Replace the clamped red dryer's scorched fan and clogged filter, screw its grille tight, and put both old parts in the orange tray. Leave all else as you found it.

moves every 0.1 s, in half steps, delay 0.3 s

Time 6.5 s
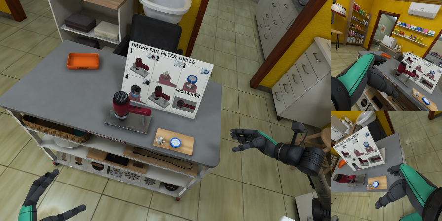C552 R586634327414550511534538586096t515488623i521606624m504606625r487607622l472604602e676657272 L455633277553536577572528437096t515512623i521394624m504394625r487393622l472396602e480701213

hold
R500494500e503492498 L500494500
R501482497e509472492 L501484497e498484487
R501466497e513452484 L499470496e502470477
R501456494503500501500e511440481 L501458494503500501500e505456475
R501448494e506438484 L502448496e497450478
R501448497e503442491 L501448497e492448481
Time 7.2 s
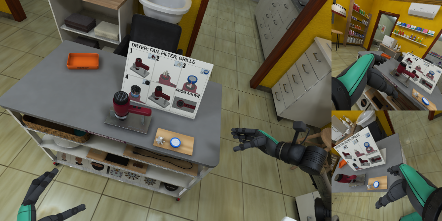C552 R586629327414550512534538586096t515488623i521606624m504606625r487607622l472604602e677652271 L455628277553536577572529437096t515512623i521394624m504394625r487393622l472396602e480697210

R498454501e502446492 L498454501e495452484
R499458503e501450490 L499458503e501454487
R500460500e501452490 L500458500e504454488
R502458499e501450490 L502458499e503454486
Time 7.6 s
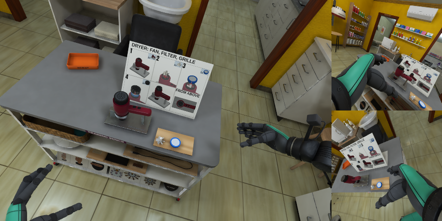C552 R586619326414550512534537586096t515488623i521606624m504606625r487607622l472604602e678639268 L455619276553536577572529437096t515512623i521394624m504394625r487393622l472396602e479687206

R500462500e502452489 L500462500e506458487
R500462500e501454490 L500462500e504458488
R500462500e499454491 L500462500e502456489
R500464500e500454493 L500462500e502456489
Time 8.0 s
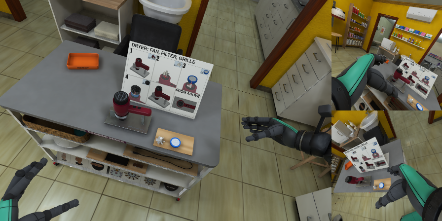C552 R586609326414550512534537586096t515488623i521606624m504606625r487607622l472604602e678629266 L455609276553536577572529437096t515512623i521394624m504394625r487393622l472396602e479677204

R499462503e500454493 L498462501e502456489
R499460503e498454494 L498460501e499456488
R500462500497500499500e498454494 L501462502e499456488
R500466500e502456492 L501466502497500499500e501458487
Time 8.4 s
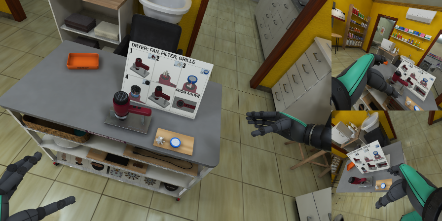C552 R586601327414550512534538586096t515488623i521606624m504606625r487607622l472604602e678619264 L455601277553536577572529437096t515512623i521394624m504394625r487393622l472396602e480668201

R501476502e504458488 L499474503e511460483
R501488502e505472489 L498486501e509476484
Re504488495
hold
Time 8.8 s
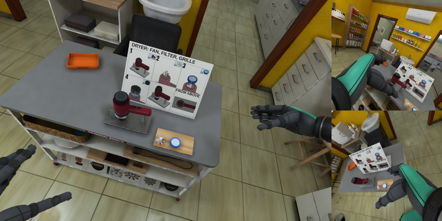C552 R586595327414550511534539586096t515488623i521606624m504606625r487607622l472604602e678610262 L455595277553536577572528437096t515512623i521394624m504394625r487393622l472396602e480659199

hold
R498496501
hold
L502498499 B500501499
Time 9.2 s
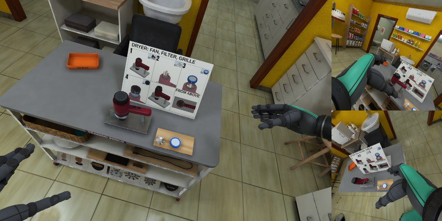C552 R586595327414550511534539586096t515488623i521606624m504606625r487607622l472604602e679609262 L455595277553536577572528437096t515512623i521394624m504394625r487393622l472396602e480658198

B499504497
B499508493
B499511489
B498515486
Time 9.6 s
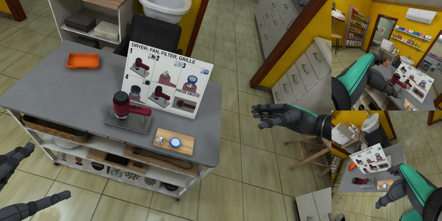C552 R586595327414550512534539586096t515488623i521606624m504606625r487607622l472604602e679609261 L455594277553537576572528436096t515512623i521394624m504394625r487393622l472396602e480658198

B497519483
B497523479
B497527475
B497530472
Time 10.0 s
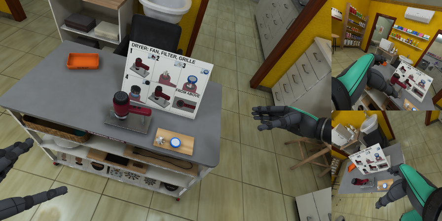C552 R585595324415550516538539584096t515488623i521606624m504606625r487607622l472604602e675609255 L451594281557537574569528433096t515512623i521394624m504394625r487393622l472396602e474658200

B497533470
B496537467
B496540464
B496543461
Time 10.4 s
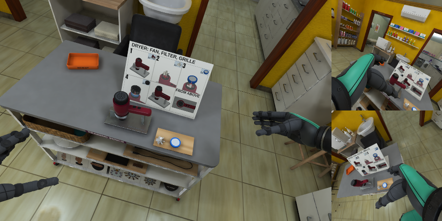C552 R582595319416550522544539581096t515488623i521606624m504606625r487607622l472604602e667609243 L446594286562536570564528428096t515512623i521394624m504394625r487393622l472396602e462658204

B496545459
B495548456
B495550454
B495552453
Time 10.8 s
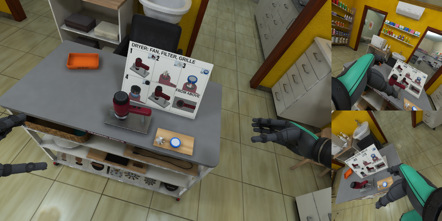C552 R577595312420550532554538575096t515488623i521606624m504606625r487607622l472604602e653609228 L438594296570536561554528421096t515512623i521394624m504394625r487393622l472396602e445658212

L497500499 B496553452
B495555450
B495556448
B495557448
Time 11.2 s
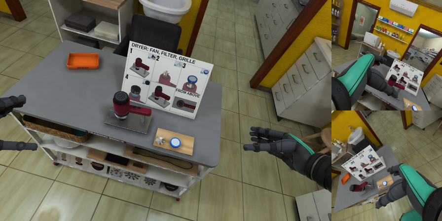C552 R572595305424550542563538567096t515488623i521606624m504606625r487607622l472604602e635609211 L432594307577536552544528415096t515512623i521394624m504394625r487393622l472396602e427658224

B495558448
B495558447
B495558446
B495559447
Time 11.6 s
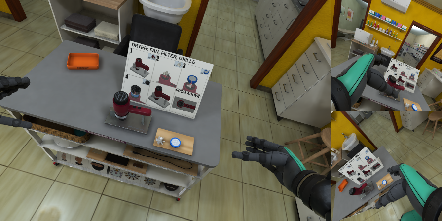C552 R564595299432550553573538557096t515488623i521606624m504606625r487607622l472604602e612609195 L426594321584536539530528409096t515512623i521394624m504394625r487393622l472396602e408658240

B495558447
B495557448
B495556449
R503500501 B495556450
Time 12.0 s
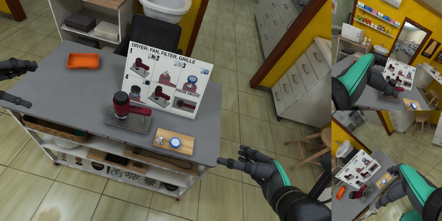C552 R554595292442550564582538543096t515488623i521606624m504606625r487607622l472604602e586609183 L422594339590536524514528405096t515512623i521394624m504394625r487393622l472396602e392658260

B495554450
B495552452
B496550454
B496548456
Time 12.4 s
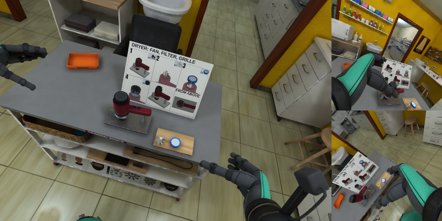C552 R545595288452550572587538531096t515488623i521606624m504606625r487607622l472604602e560609176 L421594354593536510499528404096t515512623i521394624m504394625r487393622l472396602e380658280

B496546458
B495543461
B496540464
B496537466
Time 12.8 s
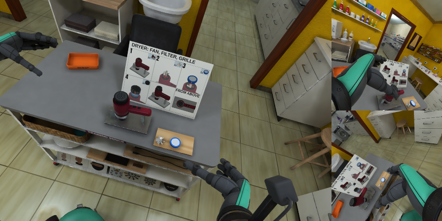C552 R538595286461550577590538521096t515488623i521606624m504606625r487607622l472604602e537609172 L422594366593536500489528405096t515512623i521394624m504394625r487393622l472396602e372658300

B496534469
B496531472
B497527475
B498524478
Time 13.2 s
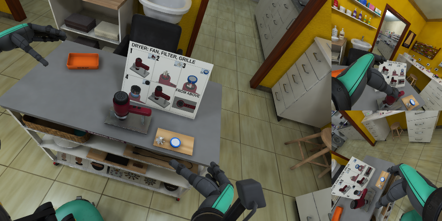C552 R531595285469550581592538511096t515488623i521606624m504606625r487607622l472604602e518609172 L424594376593536490479528406096t515512623i521394624m504394625r487393622l472396602e367658315

B498520482
B498516485
B498512489
B499509492
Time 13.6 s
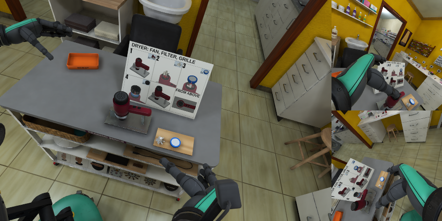C552 R526595285474550583592538505096t515488623i521606624m504606625r487607622l472604602e506609173 L426594383592536484473528408096t515512623i521394624m504394625r487393622l472396602e365658326

hold
hold
hold
hold
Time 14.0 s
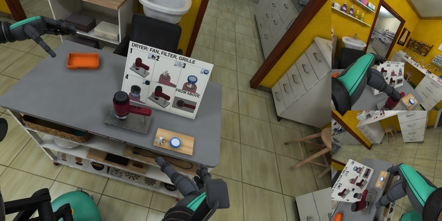C552 R524595285476550583592538503096t515488623i521606624m504606625r487607622l472604602e502609173 L426594385591536482471528409096t515512623i521394624m504394625r487393622l472396602e364658330

hold
hold
hold
hold
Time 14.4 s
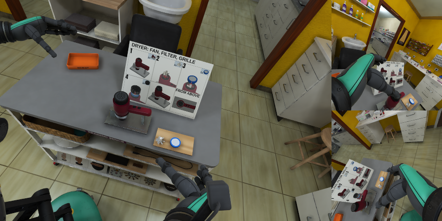C552 R525595285476550583592539503096t515488623i521606624m504606625r487607622l472604602e502609173 L427594385591536482471528409096t515512623i521394624m504394625r487393622l472396602e364658330

hold
hold
Li501500500r500508501l500501501
Li502500500m501500500r500538496l502520507
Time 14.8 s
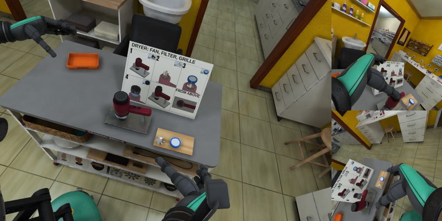C552 R525595285476550583592539503096t515488623i521606624m504606625r487607622l472604602e502609173 L427594385591536482471528409096t515512623i521394624m504394625r487393622l472396602e364658330

Lm502500500r502563471l505552498
Li502500500r502552451l507562471
Lr502525452l505540452
Lr501504474l502512464
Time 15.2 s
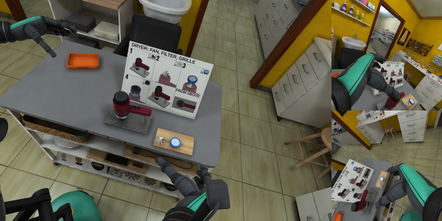C552 R525595285476550583592538503096t515488623i521606624m504606625r487607622l472604602e502609173 L427594385591536482471528409096t515512623i523395624m505394625r487435615l474421609e364658330

Ll500499483
hold
L503500501504502502500t500495501i500508501m500506500r500500498l500500497
L508504497511508505500t500489501i500514501m500511500
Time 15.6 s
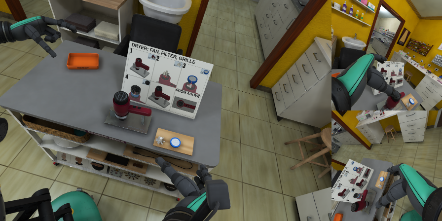C552 R525595285476550583592539503096t515488623i521606624m504606625r487607622l472604602e502609173 L427594385591536482471528409096t515512623i524395624m506394625r490460568l479461562e364658330

L515506497517516508500t500489501i500513500m500512500r500500499
L519508497525522512500t500494500i500504500m500505500
L526512495533526517500t500495500i500502500m500505500
L532516493538532521500t500496500i500503500m500502500
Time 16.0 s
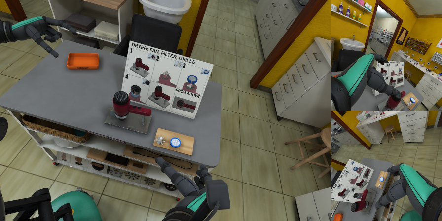C552 R525595285476550583592539503096t515488623i521606624m504606625r487607622l472604602e502609173 L428595384589541479464533413081t515502624i524408625m506404625r490460566l478461560e364657331

L536516493542536520500t500488501i499507500m500506500r500499498l501499498
L538516492545538521500t500498500i500501500m500501500r500499500l501500500
L538518492546538522500t500501500i500498500m501501500r500500501
L537518490544538523500
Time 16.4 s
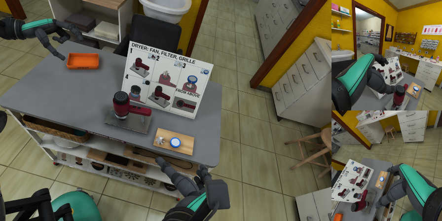C552 R525595285476550583592538503096t515488623i521606624m504606625r487607622l472604602e502609173 L435600383574561474438549439066t515493625i523413625m506410625r490459565l479461559e362653338

L538518489544538523500i500498500
L538518489546538522500
L538520489546538522500
L537520487546538522500
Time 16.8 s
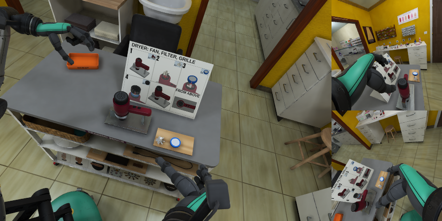C552 R525595285476550583592538503096t515488623i521606624m504606625r487607622l472604602e502609173 L443605381554581479417550477071t515496625i524410625m507410625r490460566l479461560e361645348

L537520487546538522500
L537520487545538521500
L536522486545538521500
L536522486546538522500
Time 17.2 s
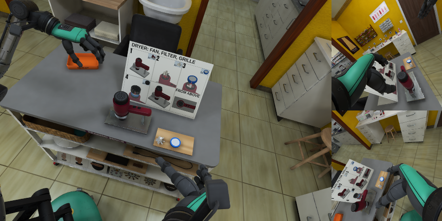C552 R525595285476550583592538503096t515488623i521606624m504606625r487607622l472604602e502609173 L450609379538592494408538513071t515496625i524410625m507410625r490460566l479461560e361634357

L537524487538542521500e535462527
L536526488524548518500e554476520
L537528490511554517500e568486515
L536528493504558517500e579488510
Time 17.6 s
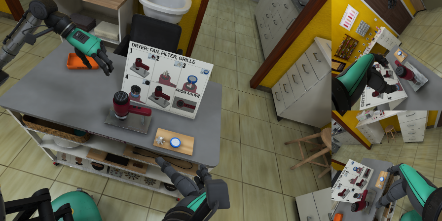C552 R525595285476550583592538503096t515488623i521606624m504606625r487607622l472604602e502609173 L457614377523596515413513548071t515496625i524410625m507410625r490460566l479461560e366624364

L536530493497560517500e580480509
L538528492495560518500e572462510
L534528494496556515500e564454510
L530526495497552514500e561456505
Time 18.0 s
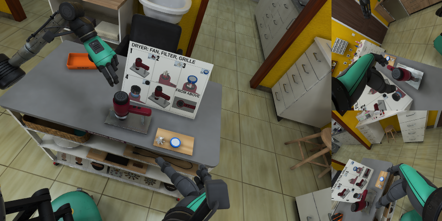C552 R525595285476550583592538503096t515488623i521606624m504606625r487607622l472604602e502609173 L464621375516598511439501580071t515496625i524410625m507410625r490460566l479461560e382620367

L527526494497548514500e559458499
L523522495496542512500e554462495
L521518496497534509500e548466492
L517516496498528508500e541472492
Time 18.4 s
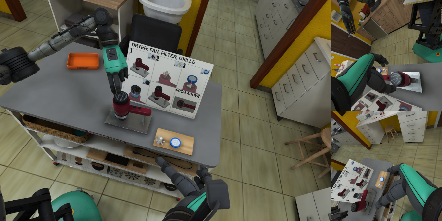C552 R525595285476550583592538503096t515488623i521606624m504606625r487607622l472604602e502609173 L471627374507600503475499597071t515496625i524410625m507410625r490460566l479461560e395611368

L512512497500522507500e533476492
L511508498501516504500e524482493
L506502498499510503500e517486496
L502502499
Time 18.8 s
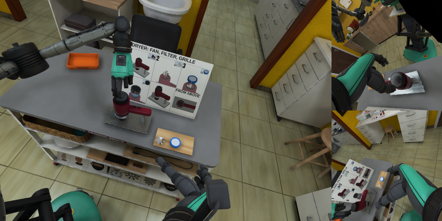C552 R525595285476550583592539503096t515488623i521606624m504606625r487607622l472604602e502609173 L474631373501600500497500600071t515496625i524410625m507410625r490460566l479461560e404605367

L500500500500502500500
hold
hold
L499516503t500499500i500501500m500501500e494500502
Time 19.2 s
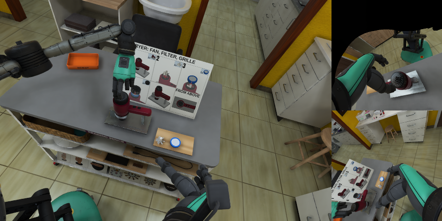C552 R525595285476550583592539503096t515488623i521606624m504606625r487607622l472604602e502609173 L475631373500600500502500600071t515496625i524410625m507410625r490460566l479461560e407603366

L498534508t500492500i500504500m499504500r500500498l500499499e489500502
L498548511t500499500i500501500m500501500r500500499l500499500e488508501
L499550510t500491500i500505500m500505500r500500498l500500499
L499548506t500503500i500499500m500499500r500500501l500500501
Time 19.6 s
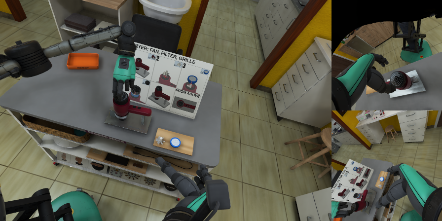C552 R525595285476550583592539503096t515488623i521606624m504606625r487607622l472604602e502609173 L475635373500600500502500600068t515494625i524411625m507411625r490460566l479461559e406603366

L499538503502500499500i500499500m500499500
L498530501
L500520500
L500510500
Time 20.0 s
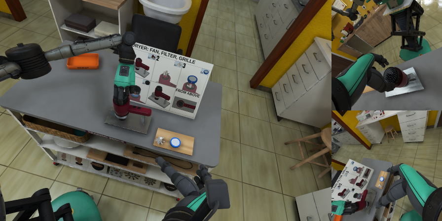C552 R525595285476550583592539503096t515488623i521606624m504606625r487607622l472604602e502609173 L475645375500600500502500600067t515494625i524412625m506412625r490460566l479461560e405606366

hold
hold
hold
Lt500496500i500505500m500506500
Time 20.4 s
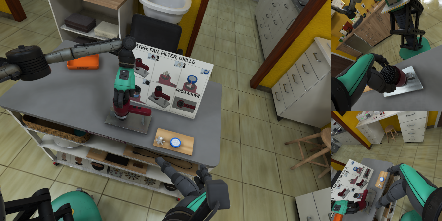C552 R525595285476550583592539503096t515488623i521606624m504606625r487607622l472604602e502609173 L475647375500600501502499600068t515495625i524412625m506412625r490460566l479461560e405607366

Lt500490500i500511500m500511500
Lt500489500i500512500m500512500
Lt500502500i500512500m500512500
Lt500496500i500501500m500502500
L500500500t501484498i499505499m500506498r500500498l500500498
Lt502471495i499509498m500509496r500500497
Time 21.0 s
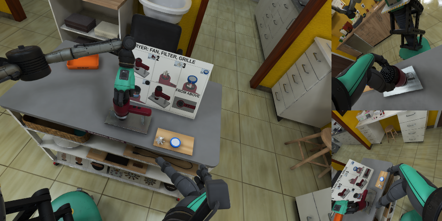C552 R525595285476550583592539503096t515488623i521606624m504606625r487607622l472604602e502609173 L475647375500600500502500600054t515490625i524421626m506421626r490460566l479461560e405607366

Lt502469494i499512498m499512496r500500497l501500497
L499500498500492500500t502469494i498516498m499516496r500500497
L499498498500476500500i498516497r500500497l501499498
L501500497499448498500r500500497l501500498
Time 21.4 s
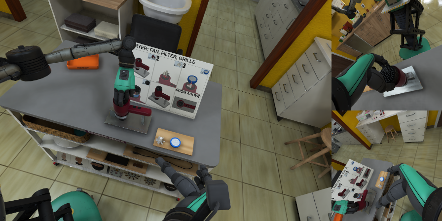C552 R525595285476550583592539503096t515488623i521606624m504606625r487607622l472604602e502609173 L475648375500600501502499600052t515488624i524422625m506421625r490460564l478461558e405607366

L502500499499416498500t506469494r500500497l500500498
L502500499500394500500e389506521
L500500500500386500500t508469494r500499497l500500498
L499500498500386500500
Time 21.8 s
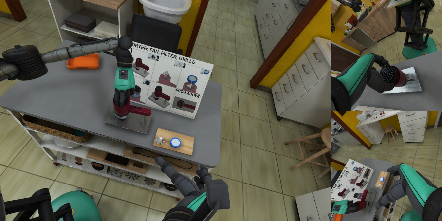C552 R525595285476550583592539503096t515488623i521606624m504606625r487607622l472604602e502609173 L474648375500600500475500597051t511488624i525423625m506422625r490460561l479460555e394610368

L497502499500388500500l500499498
L496502498499392498500
L496502498502396499500r499499499l500499499
L497502495500398500500
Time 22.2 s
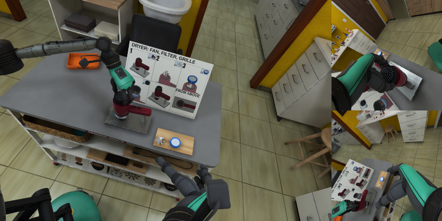C552 R525595285476550583592539503096t515488623i521606624m504606625r487607622l472604602e502609173 L475647375499600500408499539051t514488625i524423625m505422625r491459557l479460553e373608371

L497502495500398500500
L497502495501396502500r500498499l500499499
L497502495501392502500
L498502497501388502500
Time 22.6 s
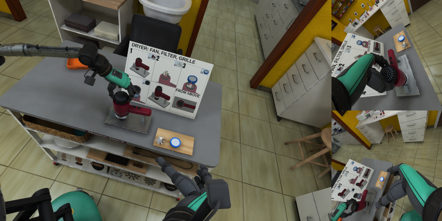C552 R525595285476550583592539503096t515488623i521606624m504606625r487607622l472604602e502609173 L475647375500600499406500466051t513487624i524422625m505421625r490458557l478459552e367606370

L499502496502386503500
L499502496502386503500e607526487
L498500494502400503500
L500502493501416504500t504471494i497518497e580492488
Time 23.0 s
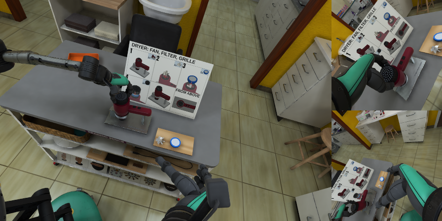C552 R525595285476550583592538503096t515488623i521606624m504606625r487607622l472604602e502609173 L475647376501600499450500414051t515487624i524421625m505421625r490457556l478458551e380611370

L502502492499424503500e571436499
L500502493499420503500e569396500
L499502496499410503500e572392489
L499502496498402504500e574410475
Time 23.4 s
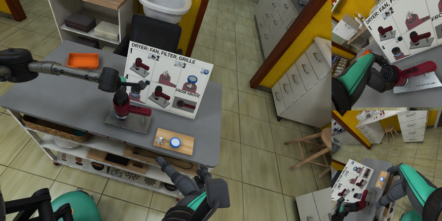C552 R525595285476550583592539503096t515488623i521606624m504606625r487607622l472604602e502609173 L475647376501600500517500401051t516486624i524420625m505421625r490457556l478458551e397608368

L501502497498394504500t501472494m501517495e572428464
L501500497499408503500e559452466
L501500497501450502500t499472494
hold
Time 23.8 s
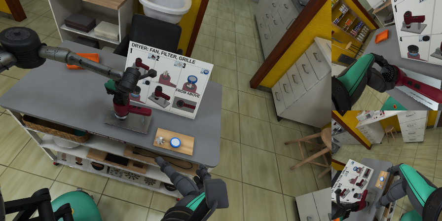C552 R525595285476550583592538503096t515488623i521606624m504606625r487607622l472604602e502609173 L475647375501600500581499441051t518487624i523420625m505421625r490457556l478458551e412588364

L501500497498498501500
hold
Lt498471494i498518497m501516496
L502500499500500500500
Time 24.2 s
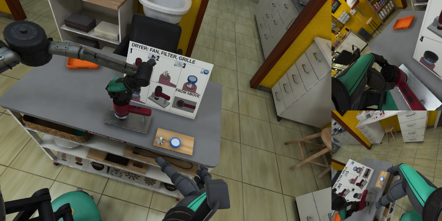C552 R525595285476550583592538503096t515488623i521606624m504606625r487607622l472604602e502609173 L475647375501600501592500460051t517487624i523421625m506421625r490457556l478458551e415586362

hold
hold
hold
L501500497498502501500t499481497i499512498m500511497
